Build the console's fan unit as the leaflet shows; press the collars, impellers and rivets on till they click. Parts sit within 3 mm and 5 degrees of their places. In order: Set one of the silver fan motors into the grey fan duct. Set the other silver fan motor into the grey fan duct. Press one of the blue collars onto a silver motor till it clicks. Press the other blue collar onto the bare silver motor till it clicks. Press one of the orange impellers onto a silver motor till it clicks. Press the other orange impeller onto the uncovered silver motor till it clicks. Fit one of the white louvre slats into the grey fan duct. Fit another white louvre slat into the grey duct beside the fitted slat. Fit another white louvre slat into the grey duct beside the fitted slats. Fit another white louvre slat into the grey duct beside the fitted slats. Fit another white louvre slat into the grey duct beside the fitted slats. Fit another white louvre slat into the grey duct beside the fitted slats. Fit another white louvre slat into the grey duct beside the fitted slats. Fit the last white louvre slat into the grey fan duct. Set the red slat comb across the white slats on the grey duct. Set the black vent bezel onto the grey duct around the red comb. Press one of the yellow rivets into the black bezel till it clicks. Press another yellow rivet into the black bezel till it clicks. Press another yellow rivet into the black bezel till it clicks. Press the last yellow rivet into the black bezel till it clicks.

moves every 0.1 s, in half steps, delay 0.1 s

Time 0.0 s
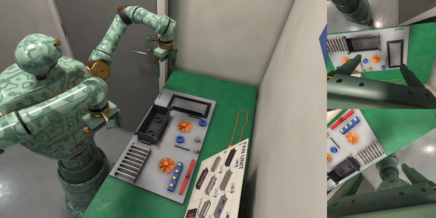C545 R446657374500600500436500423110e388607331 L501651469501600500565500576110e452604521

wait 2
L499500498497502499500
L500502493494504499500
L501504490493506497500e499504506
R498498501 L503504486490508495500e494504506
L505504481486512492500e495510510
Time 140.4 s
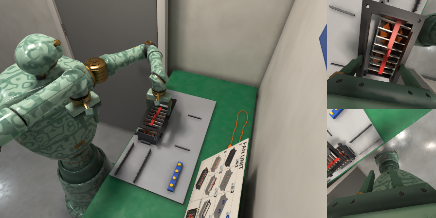C545 R427659389500600500432500426040e386606329 L490700445497600501405497532099e479649515

L481524484
L492518495
L498508501
hold
hold
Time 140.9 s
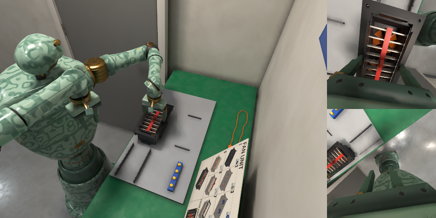C545 R427659389500600500432500426040e386606329 L485705441497600501407497536099e481649512

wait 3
L500498500
hold
L500498500
hold
hold
L501500502
L502500503
L502504503
L501508502
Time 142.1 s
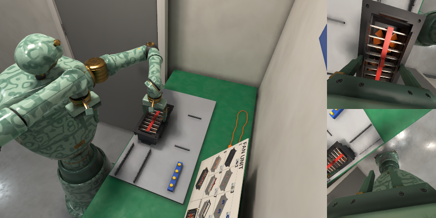C545 R427659389500600500432501426040e386606329 L486705441497600501407497536099e481649513

L500510500
L498506501
L497504502
L495502503499500498500
L494502501498500497500
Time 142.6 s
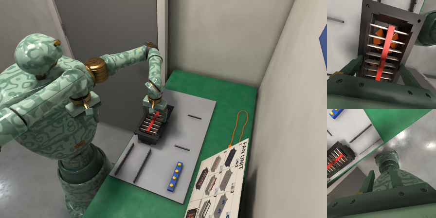C545 R427659389500600500432501426040e386606329 L486707441497600501407497536099e480650513

L498502501498500497500
hold
L500500500499500498500
hold
hold
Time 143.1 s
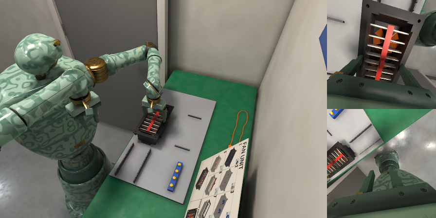C545 R427659389500600500432501426040e386606329 L486708442500600500407500536099e480650514

L500500500500500500511
hold
hold
hold
L498498501
L498482501
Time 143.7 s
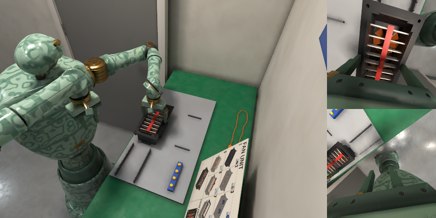C545 R427659389500600500432501426040e386606329 L486708442500600500407500536110e480650514

L499464498
L500452496
L503452489500500500460
L514464466500502500460
L525478438500504500460
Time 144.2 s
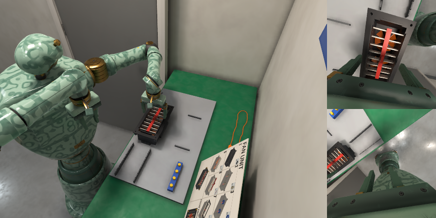C545 R427659389500600500432501426040e386606329 L486698440500600499407501536089e480648513

L534492411500506500460
L539498399500508500460
L541500395500508500488
L541500395499508498500e532490396
L542500392499508498500
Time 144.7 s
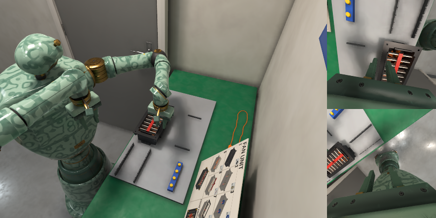C545 R427659389500600500432500426040e386606329 L496696417500600500409499542025e492647491

L542500392499510498500
L542506392499510498500
L542512397497508499500
L539522403499508498500
L537532411499508498500
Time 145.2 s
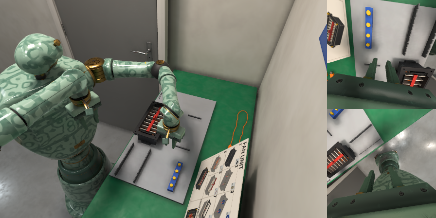C545 R427659389500600500432500426040e386606329 L507698389499600500413499549025e495646463

L529544426499506498500
L524554440499504498500
L516560462
L510560478
L505550490
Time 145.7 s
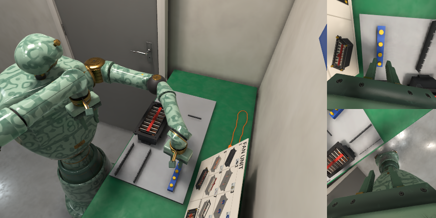C545 R427659389500600500432501426040e386606329 L513710373499600501415499552025e491651442

L502534496
L500516500
hold
hold
hold
L499510498
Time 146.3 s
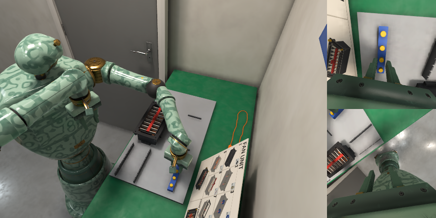C545 R427659389500600500432501426040e386606329 L513716372500600500415500552025e490655440

L499518498499502498500
L499518498
L500508500
hold
L498500501
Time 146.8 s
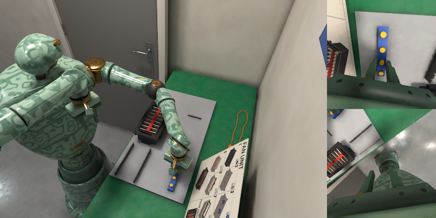C545 R427659389500600500432501426040e386606329 L513720371501600500415501553025e490657440

L498500501500500500475
hold
hold
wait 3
L500482500
L500460500
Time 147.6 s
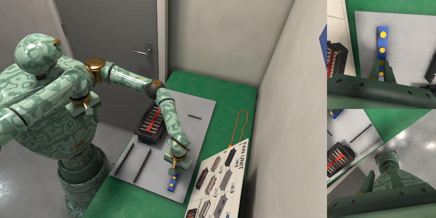C545 R427659389500600500432501426040e386606329 L513720372501600500415501553013e490657440

L498436504
L492422510
L482422525500502500500
L473434540501506502500
L460454560501508502500
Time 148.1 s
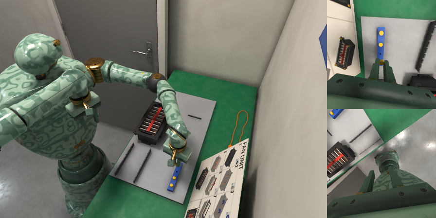C545 R427659389500600500432501426040e386606329 L512705374501600499415501553013e492648444

L448468576501510502500e516492584
L440484589501512502500
L438494594501514502500
L437502593501514502500
L442504585501512502500
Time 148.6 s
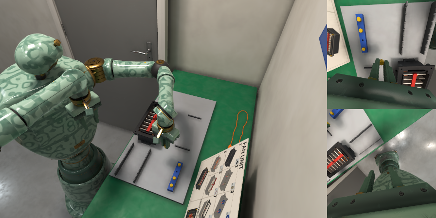C545 R427659389500600500432501426040e386606329 L499698394501600499421501561013e495646466

L451508570501508502500
L463512554
L478518530501502502500
L491520512
hold
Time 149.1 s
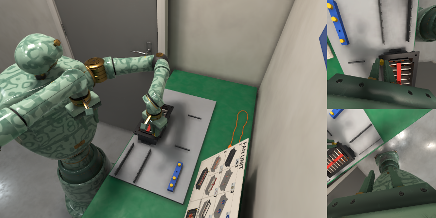C545 R427659389500600500432501426040e386606329 L488700410501600499425501566013e494647482

L498504501
hold
hold
L504500502
L505500504
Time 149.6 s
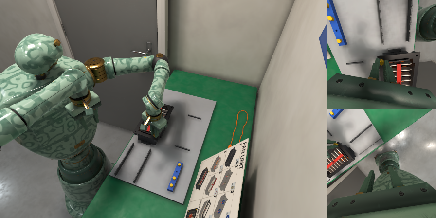C545 R427659389500600500432501426040e386606329 L488702410500600499425501566013e494648482

L502504503
L501506502
L500508500
L500506500
L497504499
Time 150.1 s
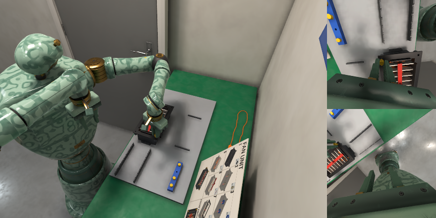C545 R427659389500600500432501426040e386606329 L489703410500600500425500566013e494649483

hold
L500500500
L501500502
hold
L497500502
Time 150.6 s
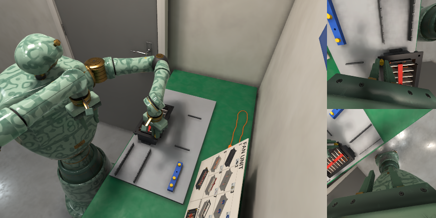C545 R427659389500600500432501426040e386606329 L489704410500600499425501566013e494649483

L496500500
L497502499
L499504498
L499508498
hold
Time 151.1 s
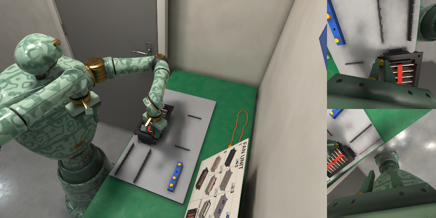C545 R427659389501600500432501426040e386606329 L488704410500600500425501566013e494649483

hold
L498504497
L498502497
L500502496
L502498499
L503498501
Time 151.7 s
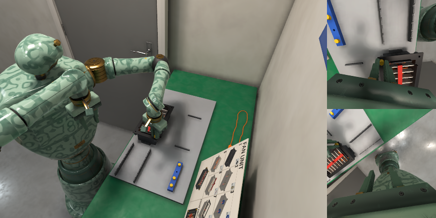C545 R427659389500600500432501426040e386606329 L488705410500600500425500566013e494649482

L504498502
hold
L503498505
L500498504
L500500504
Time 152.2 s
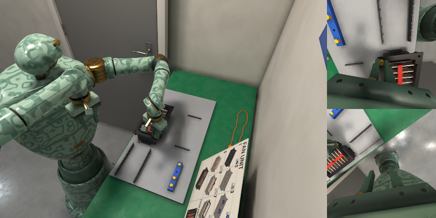C545 R427659389501600500432501426040e386606329 L488704410499600499425500567013e494649483

L498500504502500499500
L497500502
L496500500
L497500499
L499500498
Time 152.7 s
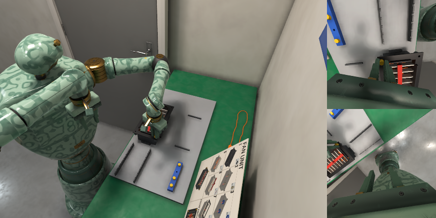C545 R427659389500600500432501426040e386606329 L488705410500600499425501566013e494649483

L501500497
L502502499
L501502502
L501502502
hold
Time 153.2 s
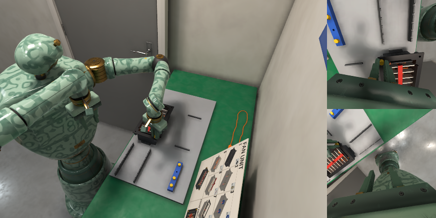C545 R427659389500600500432501426040e386606329 L488705410500600500425500567013e494650482

hold
L498506501
L498514501
L499518503
L501518502
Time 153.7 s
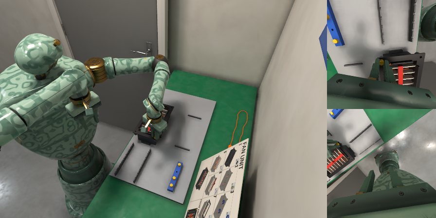C545 R427659389501600500432501426040e386606329 L488706410500600499425501566013e494650482

L501524502
L501526502
hold
hold
L501520502
L501514502
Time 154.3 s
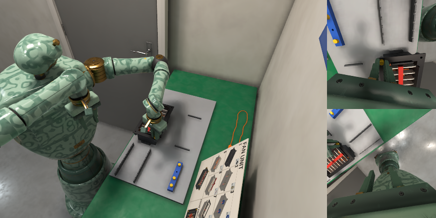C545 R427659389501600500432501426040e386606329 L488706410501600499425501566013e494650482

L501506502
L501500502
L501496502
L501492502
hold
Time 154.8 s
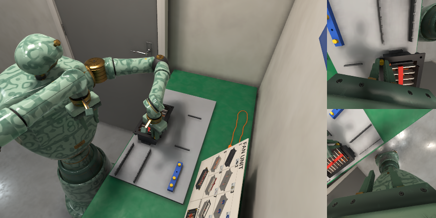C545 R427659389500600500432501426040e386606329 L488706410500600500425500567013e494650482

hold
L500496500
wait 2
L500500500
L500504500
L500506500
L500504500500500500510
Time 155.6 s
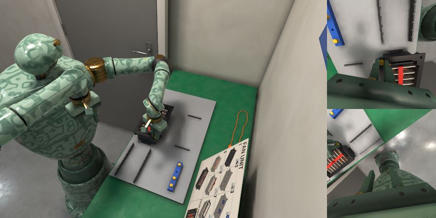C545 R427659389501600500432501426040e386606329 L488706410500600500425500567013e494650482

L501500502500500500508
hold
L498500501
L497498499
L498484501
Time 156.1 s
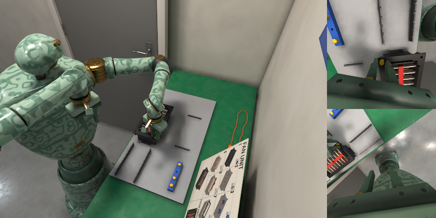C545 R427659389500600500432501426040e386606329 L488707410500600500425500566021e494650482

L499468498
L503464489
L508470474500500500505
L517484447
L527492422
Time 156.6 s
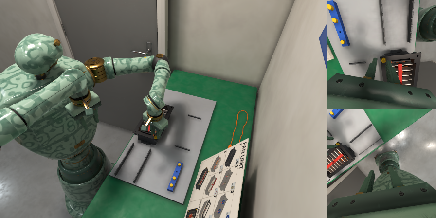C545 R427659389500600500432500426040e386606329 L489700407500600500425500566026e494647480

L532498403
L534498395
L534500392
L536504391
L536512394
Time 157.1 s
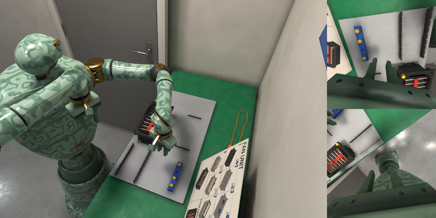C545 R427659389500600500432500426040e386606329 L498699381500600500425499566026e494646456

L534522399
L528536412
L523546427
L516556450
L512560469
